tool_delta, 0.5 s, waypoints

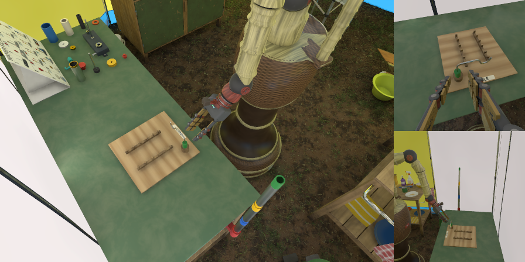R 4 881 522, -58 77 -27, -42 0 91, 42. Base. Camera 1000, 1 86 51, 100 -2 0

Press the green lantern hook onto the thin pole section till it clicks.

R501495529500500500489 B500500500
